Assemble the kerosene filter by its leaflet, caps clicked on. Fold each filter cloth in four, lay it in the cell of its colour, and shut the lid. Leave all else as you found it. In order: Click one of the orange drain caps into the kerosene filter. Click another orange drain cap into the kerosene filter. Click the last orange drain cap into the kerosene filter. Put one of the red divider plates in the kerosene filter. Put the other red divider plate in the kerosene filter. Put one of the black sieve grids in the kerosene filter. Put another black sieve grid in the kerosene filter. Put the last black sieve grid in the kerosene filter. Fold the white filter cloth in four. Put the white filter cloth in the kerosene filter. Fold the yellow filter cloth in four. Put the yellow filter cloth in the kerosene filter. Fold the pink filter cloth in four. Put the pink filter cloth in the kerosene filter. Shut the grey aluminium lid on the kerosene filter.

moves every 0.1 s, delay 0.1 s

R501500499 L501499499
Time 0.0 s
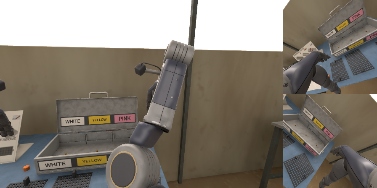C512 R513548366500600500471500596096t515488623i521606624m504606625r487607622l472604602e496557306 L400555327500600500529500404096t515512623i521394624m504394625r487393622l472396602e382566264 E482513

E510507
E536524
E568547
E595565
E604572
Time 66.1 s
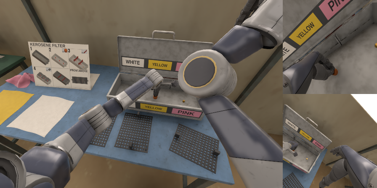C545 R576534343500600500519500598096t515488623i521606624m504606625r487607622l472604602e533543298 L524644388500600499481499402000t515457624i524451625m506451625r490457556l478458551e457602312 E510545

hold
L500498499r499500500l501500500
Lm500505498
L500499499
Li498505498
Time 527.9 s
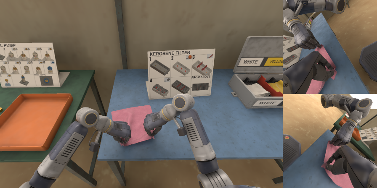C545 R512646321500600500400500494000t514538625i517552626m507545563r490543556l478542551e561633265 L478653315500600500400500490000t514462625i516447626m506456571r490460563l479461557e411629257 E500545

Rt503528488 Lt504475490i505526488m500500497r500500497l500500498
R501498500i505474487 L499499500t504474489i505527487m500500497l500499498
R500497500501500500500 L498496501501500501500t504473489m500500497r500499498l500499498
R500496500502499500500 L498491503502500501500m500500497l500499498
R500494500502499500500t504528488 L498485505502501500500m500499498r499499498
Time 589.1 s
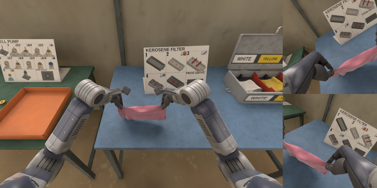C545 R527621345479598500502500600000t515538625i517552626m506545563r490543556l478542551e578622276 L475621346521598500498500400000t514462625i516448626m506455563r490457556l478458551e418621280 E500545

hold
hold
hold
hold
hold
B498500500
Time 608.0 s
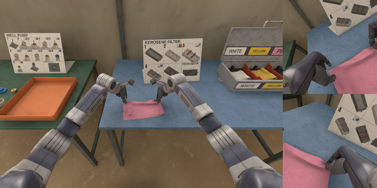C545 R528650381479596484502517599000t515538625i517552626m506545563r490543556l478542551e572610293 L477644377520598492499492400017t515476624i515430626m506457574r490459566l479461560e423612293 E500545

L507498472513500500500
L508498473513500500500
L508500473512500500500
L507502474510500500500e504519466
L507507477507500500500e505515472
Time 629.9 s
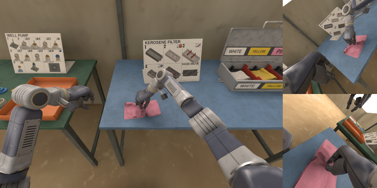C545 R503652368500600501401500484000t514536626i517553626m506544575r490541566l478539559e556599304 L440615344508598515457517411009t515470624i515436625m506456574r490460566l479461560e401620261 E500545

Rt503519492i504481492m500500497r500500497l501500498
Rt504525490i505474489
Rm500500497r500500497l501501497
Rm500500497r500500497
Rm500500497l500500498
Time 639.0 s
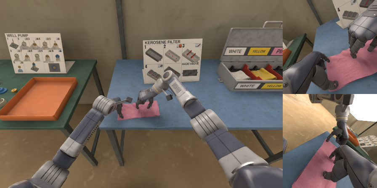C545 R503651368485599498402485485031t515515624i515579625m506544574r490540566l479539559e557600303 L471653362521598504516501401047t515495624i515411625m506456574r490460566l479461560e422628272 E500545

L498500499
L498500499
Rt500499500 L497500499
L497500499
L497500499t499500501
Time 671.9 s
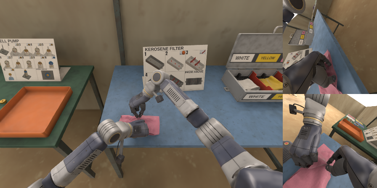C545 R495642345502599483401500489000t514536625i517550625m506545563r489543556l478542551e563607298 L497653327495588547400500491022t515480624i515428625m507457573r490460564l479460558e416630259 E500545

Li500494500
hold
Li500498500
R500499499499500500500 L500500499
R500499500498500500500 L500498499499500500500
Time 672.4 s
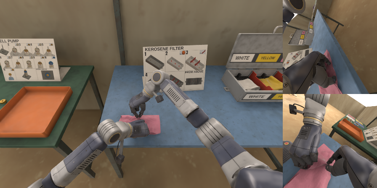C545 R495642345502599483401500489000t514536625i517550625m506545563r489543556l478542551e563607298 L497653327495588547400500491026t515481624i515423625m506457574r490460566l479461559e416630258 E500545

R500499501496500499500 L501495498497500499500t500499501i500501500
R500499502494500499500 L501493498495500499500i500503500
R500499503494500499500 L500493499492501499500
R500499502495500499500 L500496499490501499500
R500499502495500500500 L500498500489500499500i500502500
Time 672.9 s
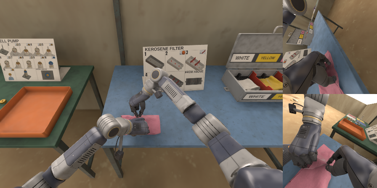C545 R495641346503597474401500489000t514536625i517550625m506545563r489543556l478542551e560604301 L497651326497593538400500491024t515480625i515424626m506457574r490460566l479461559e415628263 E500545

R501499501495500500500 L500498500488500499500t500501500
R501499501496500499500 L501499500489500499500i500501500
R500499501 L501499500492500499500
R500499500498500500500 L500499500495500499500
L500499499496500500500
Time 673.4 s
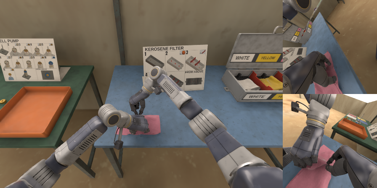C545 R495641347504594467401500489000t514536625i517550625m506545563r489543556l478542551e556600303 L497651326498598520400500491025t515481625i515425626m506457574r490460566l479461559e415625271 E500545

L500500499498500500500
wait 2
R500500499
L500499499t500497500i500503500
L498499499500501500500t500494499i500506499
L495500500500503500500t500497500i500503500
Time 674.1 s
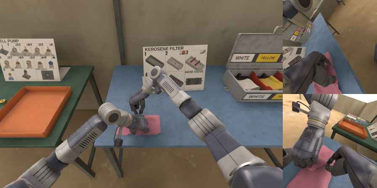C545 R495641347503594466401500489000t514536625i517549625m506545563r489543556l478542551e555600304 L497651326499598517400500491024t515481625i515426626m506457574r490460566l479461559e415624272 E500545

L493501501500505500500t500499500
L493501501500507500500
L495502502500505500500
L497504502500503500500
L499504501
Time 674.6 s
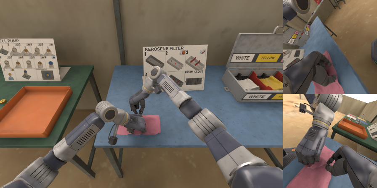C545 R495641347504594466401500489000t514536625i517550625m506545563r489543556l478542551e556600304 L494651327500599517400500500020t515477625i515428626m506457574r490460566l479461559e413623273 E500545

L500503501
L501503500
hold
L500502499
hold
hold
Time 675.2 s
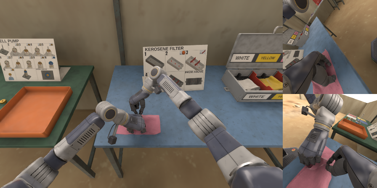C545 R495641347504594466401500489000t514536625i517550625m506545563r489543556l478542551e555600304 L494653328501598517400500501020t515478625i515428625m506457574r490460566l479461559e413623273 E500545

L500502499500500501500
L500502499500500502500
hold
Li500501500
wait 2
L501502499t500494500i500505500
hold
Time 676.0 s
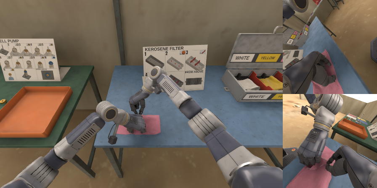C545 R495641347504594466401500489000t514536625i517550625m506545563r489543556l478542551e555600304 L494653328500598517400499501019t515478625i515429625m506457574r490460566l479461559e414623273 E500545

L502502500t500494500i500505500
L502502500t500495500i500506500
L502502500t500495500i500506500
L503503500t500495500i501506500
L503503500t500494500i501507500
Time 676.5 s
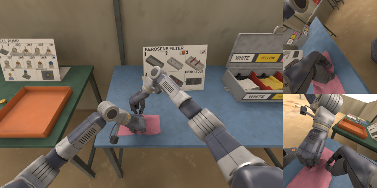C545 R495641347504594466401500489000t514536625i517549625m506545563r489543556l478542551e555600304 L496653328500598517400499502007t515469625i515435626m506457574r490460566l479461559e414623274 E500545

L502503499t500494500i501506500
L502503499t500494500i501506500
L502503499t500494499i501507499
L501503499t500493499i501507499
L501503499t500493499i501507499
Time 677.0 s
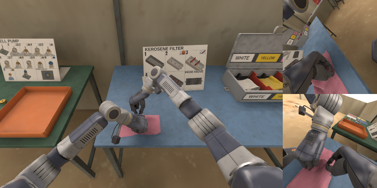C545 R495641347503594466401500489000t514536625i517549625m506545563r489543556l478542551e555600304 L497653328500598518400499501000t515462625i516443626m506457574r490460566l479461559e415623275 E500545

Lt500494500
Lt501494500i500500499
Lt501491497i501509497r500500499
L500503499500500501500t502482492i503518493m501500497r500500497l501499498
Lt503475489i505527490
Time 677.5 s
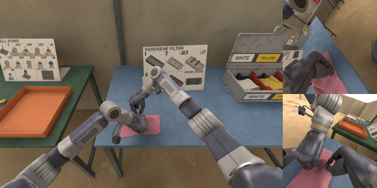C545 R495641347504594466401500489000t514536625i517549625m506545563r489543556l478542551e555600304 L498653328499598518400499501000t514459626i516444626m506457574r490460566l479461559e415623275 E500545

Lm500500497r500500497l501500497
Lm500500497r500500497l500500498
Lm500500497r500500497l500500498
Lm500500497r500500497l500500498
Lm500500497r500500497l500499498
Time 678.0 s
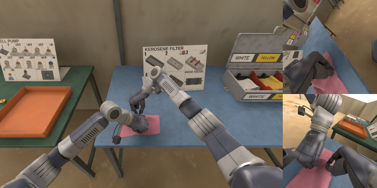C545 R495641347503594466401500489000t514536625i517549625m506545563r489543556l478542551e555600304 L498653328499598518400499501000t514460625i516448626m506457568r490460561l479460555e415623275 E500545

Lm500500497l500499498
Lm500500497r500499498l500499498
Lr500499498l500499498
Lt504470488i505526488m500499498
R501499499 L499501499t504469487i505527487r499499499l500499499
R501499498 L499500499501500501500m500499499
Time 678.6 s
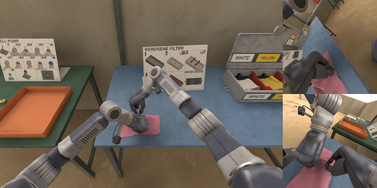C545 R495641347503594466401500489000t514536625i517549625m506545563r489543556l478542551e555600304 L498653328499598518400499501000t514460626i516447626m506456564r490459557l478459552e415623275 E500545

R501498497501501500500 L499497498502500500500r500499499e497498500
R501498497502501500500 L500493498503500499500r500498499
R502497496502501500500 L500490498504500499500
R502497495502501500500 L500489498505500499500t509474489i504524488
R502496494503501501500 L500488498505500500500t511477490
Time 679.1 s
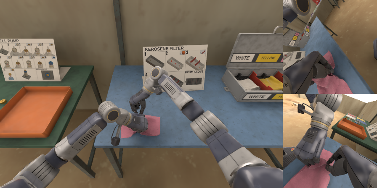C545 R496640346503595469400500490000t514536625i517549625m506545563r489543556l478542551e558601302 L497650328500597523400500501000t508449621i519461621m506454563r490457556l478458551e414622275 E500545

R502495494504501501500 L501488498506500500500t510480492i503513492m500501500
R502495494504502500500 L500488498507500500500
R502495494503502500500 L500488498506500500500
R502495494503501501500 L500488498506500500500t510478491i503514492
R502496495503501501500 L500489499506500500500
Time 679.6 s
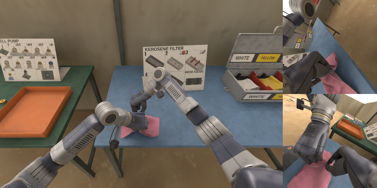C545 R497638344502597475400500493000t514536625i517550625m506545563r489543556l478542551e562605299 L497643327500594534400500501000t507449622i519462620m506453563r490457556l478458551e413623273 E500545

R501496495503501500500 L500491499505500500500t510478490
R501497496 L500493498504500500500
R501498497501500500500 L501495498
R500499498501500500500 L500497499501500500500
hold
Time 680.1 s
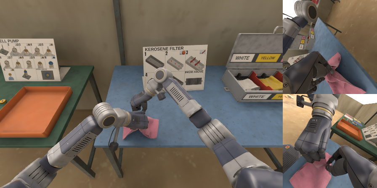C545 R497637342501598479400500494000t514536625i517550625m506545563r489543556l478542551e564607298 L497639327501592540400500501000t507448622i519462621m506453563r490457556l478458551e412623272 E500545

hold
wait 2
R501500499t504526489i505477488
R501501499t503514494i502490495m500499503r500499502l501499502
R500502499499500500500t502496499i499512501m500500506r500499504l501497504
R500502500t501485500i498522500m500498508r500498509l501498507
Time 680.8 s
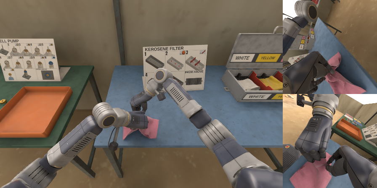C545 R497637342501598479400500494000t514537624i517551625m506544565r490542557l478541552e564608297 L497639328501591540400500501000t507448622i519462621m506453563r490457556l478458551e412623272 E500545

R500502500499500500500t501483501i498523500m500499508
R500502500498500500500t500488501i499514500
R500503500i500504500r500500502l500500502
R500502499499500500500
R500502499499500500500
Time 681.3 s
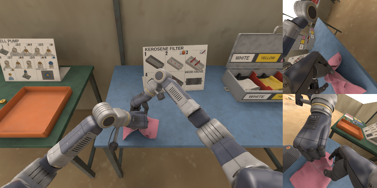C545 R497639343501597476400500494022t515521625i515573625m506543574r490541566l479539559e563607298 L497639328501591540400500501000t507448622i519462621m506453563r490457556l478458551e412623272 E500545

R501502499499500500500
R501501499499500500500
R500500499
hold
hold
hold
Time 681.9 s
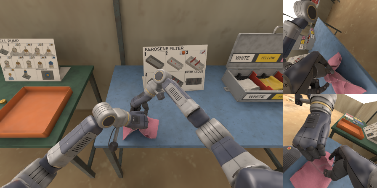C545 R497640343501597474400500494022t515521625i515573625m506543574r490541566l478539560e563607298 L497639328501591540400500501000t507448622i519462621m506453563r490457556l478458551e412623272 E500545

R500500499500501500500t500496500i500504500 L501499499502500500500
R500500498 L501498499503500500500
R500500497501502500500t500496500 L500497498505500500500
R499501497502502500500 L500497497507500500500
R499503496502503500500e506503497 L500497497508500500500
R500505496502503500500 L500497498508500500500
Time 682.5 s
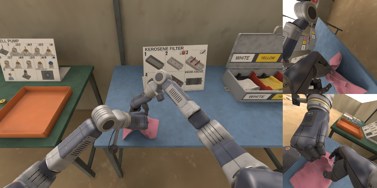C545 R497640342501597475400500497028t515517625i515577625m506543574r490541566l478539560e563608297 L497638327501588547400500501000t507448622i519462621m506453563r490457556l478458551e412624269 E500545

R501507496502503500500 L500497498507500501500
R500507496502502500500 L501497499506500500500
R501508497502501500500
R501508497 L500499499502500500500
R500506498 Lt508508503i498487505m500503502r500501502l501501501
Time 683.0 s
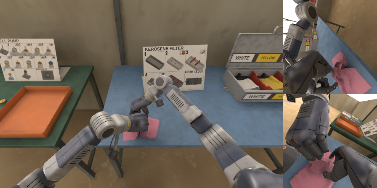C545 R497644341500598479400500501029t515516625i515577625m506543574r490541566l478539560e566611294 L497637328501582557400500501000t507448622i519462621m506453563r490457556l478458551e413627265 E500545

R500505499 Lm500503506r500502505l501502504
R501504499 Li498489504m500503508r500502507l501502505
R501502498 Lt507506501i499491503m500502508r500501506l500501505
Lm500501506r500501504l500501504
R500500499 Lt507502500i500494502
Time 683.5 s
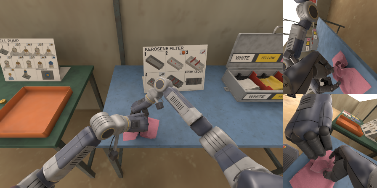C545 R497647340500598479400500501029t515516625i515577625m506543574r490541566l478539560e566613293 L497637328501582557400500501000t507452622i518458622m506456570r490459563l479460556e413627264 E500545

Lt506501501i500495503m500500499r500500499l501500499
Lt506501501r500499498
Li500494503m500500497r500500497l501499498
Lr500500498l500499498
R500499499 Lt505502501i501494503m500500498
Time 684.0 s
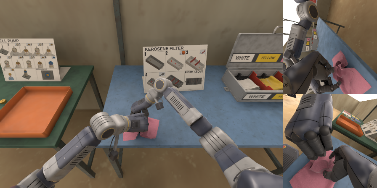C545 R497647340500598479400500501029t515516625i515577625m506543574r490541566l478539560e566613293 L497637328501582557400500501000t508451621i519458622m506457570r490459562l479460556e413627264 E500545

Lt504506502i500490503m500500501r500500501l500500501
Li500491503m500500502r500500502l500501502
Li500492503m500500503r500500503l500501503
Lt504504502i501493503m500500503
Lr500500502
Lt503503501
Lt503500500i501498501m500500499r500500499l501500499
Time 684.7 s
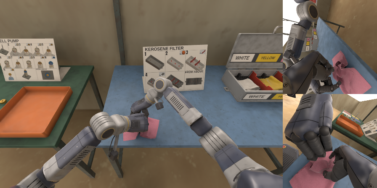C545 R497647340500598479400500501029t515516625i515577625m506543574r490541566l478539560e566613293 L497637328501582557400500501000t509453622i520455624m506457573r490459565l478461558e413627264 E500545

R500498500t500504500i500498500 L499499498t503502500i502497501
R500496500t500511499i500492499m500500499r500500499l500500499 L497497497t502509502i501492503m501500500r499500500l501500500
R500492500501501500500t500504500i500497500m500501500r500499500l501500500 L494495495499498500500t502517502i500484503m500500501r500500502l500500501
R501487500t500499500i499500500 L490492493498497500500t502518502i500482503m500500502l500500502
R502484500502500500500m500500501r500500501 L486489493497495500500t502512501i499484502
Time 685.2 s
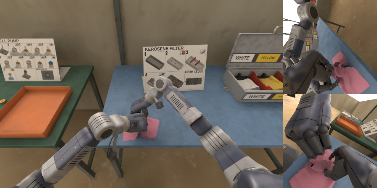C545 R497645341500598480400500502019t515523624i515572625m506543573r490540566l478539559e566612293 L496636327500582557400500500000t510460623i521449626m507457573r490460565l479461558e412627264 E500545

R503485500502500500500i500501500 L482489494496493500500t502505500i498491499
R505488500502501500500 L481490497496490499500t502501500i498497499e495497498
R505492499502502500500 L481490500495489499500i498500499e496497500
R505494498502502500500 L481491502495488499500e498498501
R505495498502502500500 L482491502496488499500t501499501i498500500
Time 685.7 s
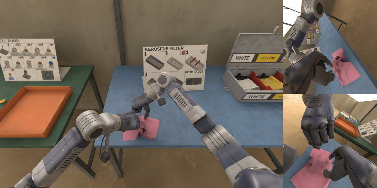C545 R499639341500599483400500503024t515520624i515574625m506543574r490540566l479539560e568611293 L486631325493586550401501485010t513472623i519435627m506457574r490459566l479461560e410626262 E500545

R506495498502502500500 L481492502496488499500i498500499
R506496498502501500500 L481492502495488499500i498501499
R505496498503501500500 L481491502495488499500
R505495498503502500500 L481491502495488499500t501500500i499500500
R506496497502502500500 L481492502496488498500i499500500
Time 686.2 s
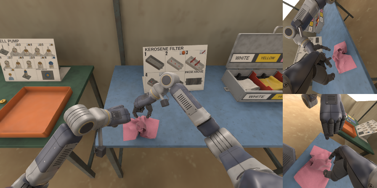C545 R501636341499599487400500506024t515520624i515574625m506543574r490540566l479539560e571613291 L475626326485591540407501463009t514471624i516436625m506457574r490459566l479461560e409625263 E500545

R507498497502502500500 L482492503496489497500
R508500497502503500500 L482493504496489495500
R508502496502503500500 L482494504497490493500
R509503495502503500500 L481494504498490493500
R509504496503503499500 L482494504498490493500
